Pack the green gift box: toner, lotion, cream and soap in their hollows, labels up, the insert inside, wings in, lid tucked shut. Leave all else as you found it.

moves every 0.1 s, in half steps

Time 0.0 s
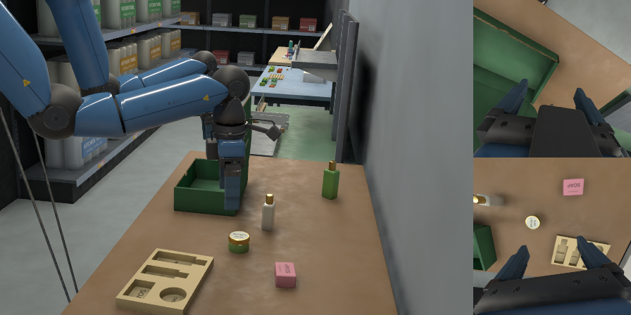C518 R501604508503600503512503401094e424555480 L486613635510599500484502599094e418566585

R500500500500500500486 L500500500500500500460
R509492489504504498500 L500500480496506498460
R522480474510508499500 L499500450491518493460
R538470459516512497500 L495500421485528489500
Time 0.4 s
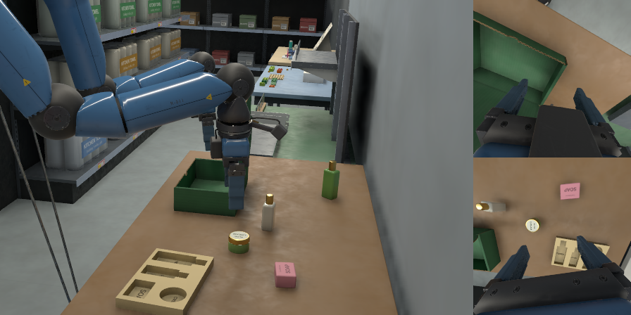C518 R504601504504600508508508401089e425555479 L486614628513599494493507599090e416567583

R547464446522516496500 L495498401479536486500
R554458439525518494500 L494498391477542484460
R556454437525518494500 L492500387475544484474
R554456443521518490500 L493500385475544484500
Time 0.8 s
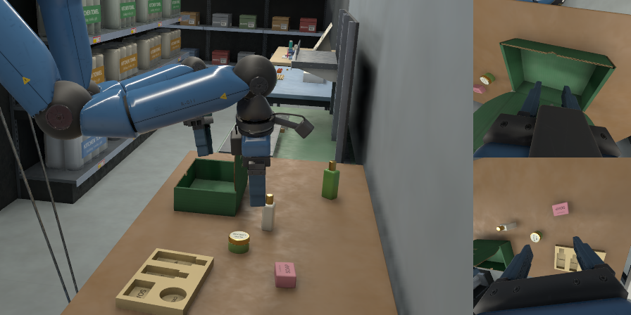C518 R516592491510596525496526404080e431552470 L484613604519594472525522594042e408569576

R551456448516518481500 L493498385477544484500
R535462467501514470500 L491498385479544486500
R519472492480508456500 L489498384479542486500
R501482516466504453500 L490498387481542486500
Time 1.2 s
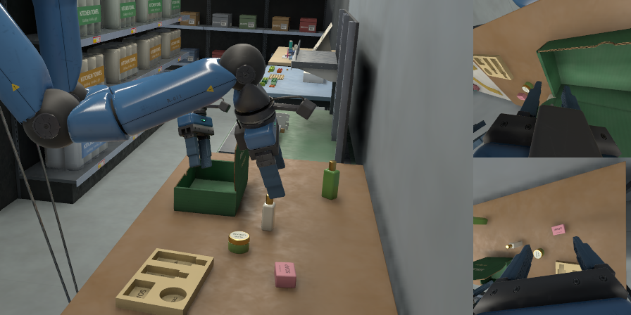C518 R523585485537591519494522403080e427555468 L482613578517587453556531577042e401570571

R489486535460502454500 L490498389483542486500
R486490541465500461500 L492500389485540487500
R487492537473500471500 L492504389487540487500
R492496523483502484500 L492506389489538487500
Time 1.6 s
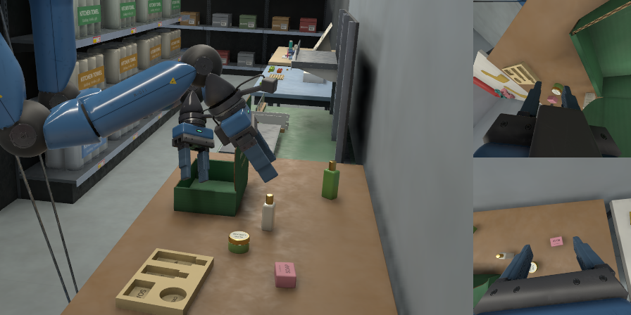C518 R520582494559580497496499400080e413562474 L480614554508580441580530552042e398570570

L492506389491536487500
R500502500 L490508389493534487500
L488510390495532486500
L484510392496530484500
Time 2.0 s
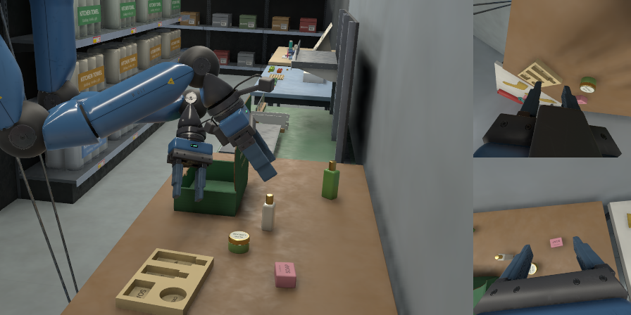C518 R520583494560580496496499400080e412562475 L477616529501577436593523529042e397570570

L482510394496530484500
L484512394496528484500
L486514394496528484500
L486516394497530486500
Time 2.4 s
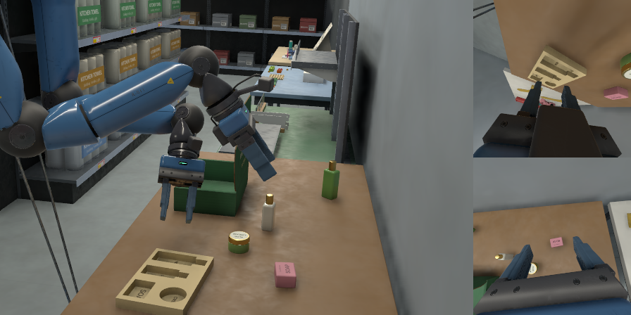C518 R520583494560580496496499400080e412562475 L473619506495576435599512506042e399570570

L488516392499530486500
L489518397501530486500
L491518405503530486500
L494518417503526490500
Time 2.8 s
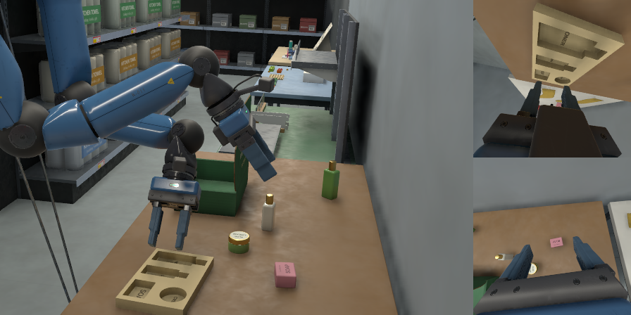C518 R520583494560580496496499400080e412562475 L470623484488577438599502484042e409569564

L496516433503520494500
L498512456502512496500
hold
hold
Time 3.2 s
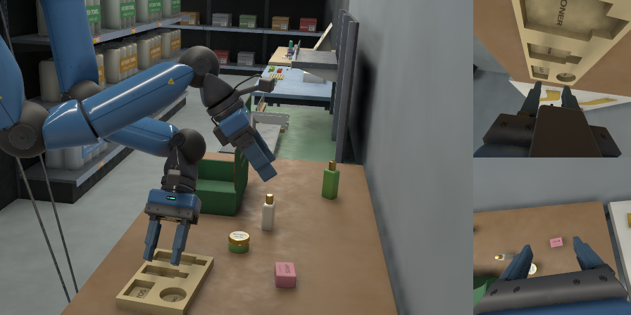C518 R520583494560580496496499400080e412562475 L470625477485579440597500476042e415568559

L500498500500500500500
hold
hold
L500500500
hold
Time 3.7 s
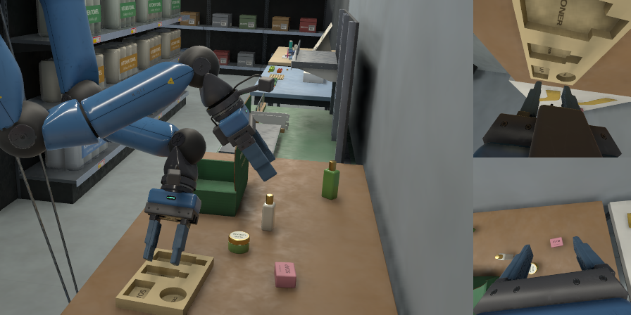C518 R520583494560580496496499400080e412562475 L470625477485579440597500476042e415568559

hold
L497516488
L494534475500500498500
L493540469
